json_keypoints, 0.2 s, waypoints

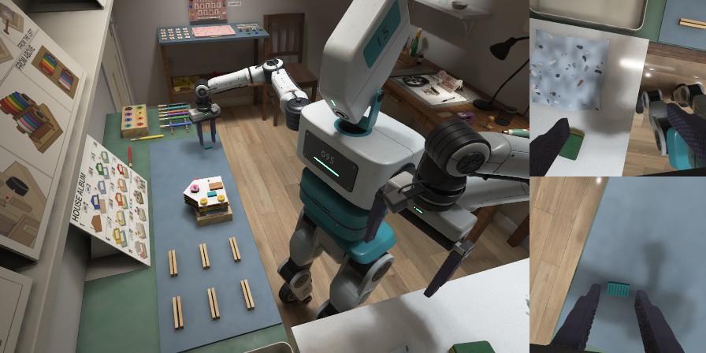R 195 -679 49, 0 0 -100, 100 -9 0, 46. L 287 334 403, 0 0 -100, 0 -100 0, 128. Base. Camera 708 476 912, -45 -61 -65, -82 57 3
{"right": {"points": [195.1, -678.2, 169.3, 161.9, -675.6, 49.4, 227.9, -681.7, 49.3]}, "left": {"points": [287.2, 334.1, 523.1, 287.2, 260.0, 403.2, 287.2, 408.0, 403.0]}, "base": [0.0, 0.0, 0.000]}

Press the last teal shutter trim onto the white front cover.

{"right": {"points": [195.8, -677.9, 155.7, 162.5, -675.2, 35.8, 228.6, -681.3, 35.7]}, "left": {"points": [287.2, 334.0, 523.1, 287.2, 259.9, 403.2, 287.2, 407.9, 403.1]}}
